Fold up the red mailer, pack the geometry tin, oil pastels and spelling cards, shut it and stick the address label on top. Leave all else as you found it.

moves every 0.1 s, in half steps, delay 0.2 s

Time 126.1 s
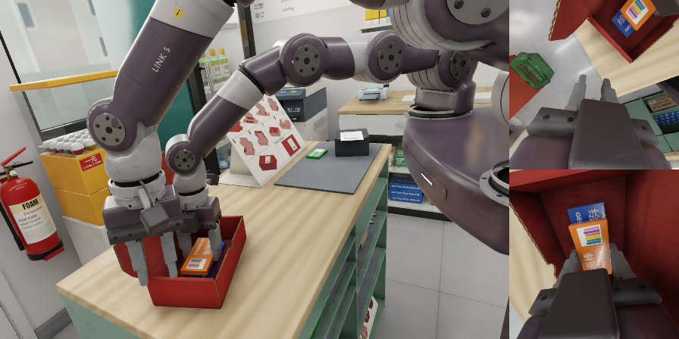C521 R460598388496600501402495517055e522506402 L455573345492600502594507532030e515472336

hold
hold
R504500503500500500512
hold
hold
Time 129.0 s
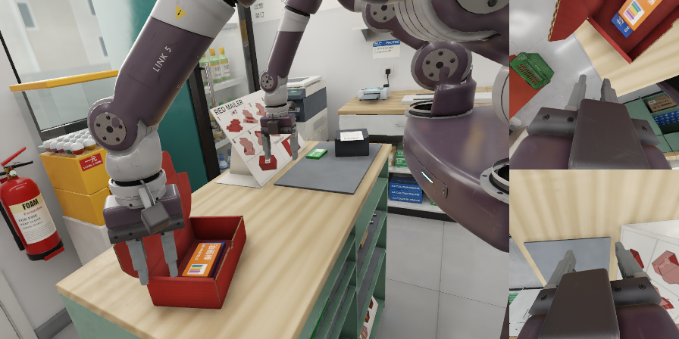C521 R514579476499600499409499542076e548465454 L455573345492600502594507532030e515472336

R566500608502510498500
R567500606500508498500
R566498608502508500500
R566498608502510500500
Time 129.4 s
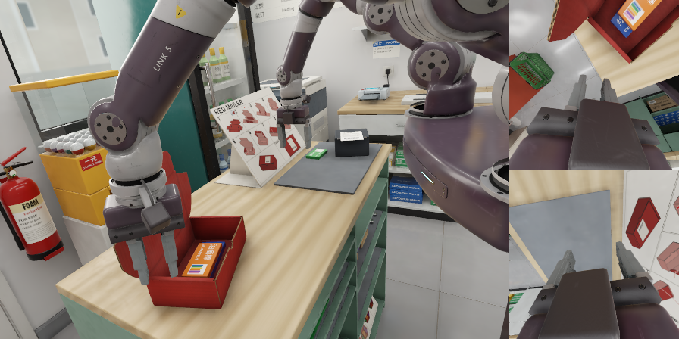C521 R527579499500600499413500549079e557468467 L455573345492600502594507532030e515472336

R567500606502510498500
R565504600502508498500
R552522580502506500500
R535538553
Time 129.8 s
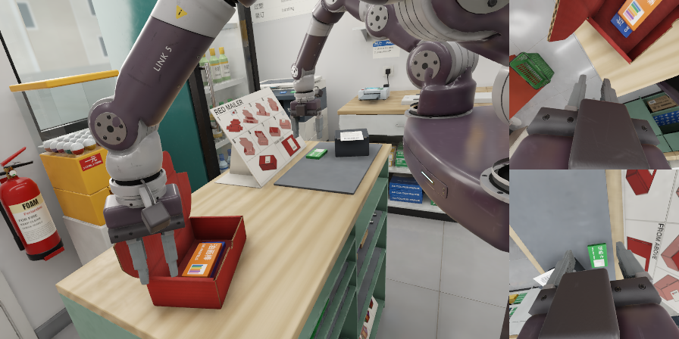C521 R541579522500600499416500554079e566474479 L455573345492600502594507532030e515472336

R520530529
R509512511
R504502503
hold
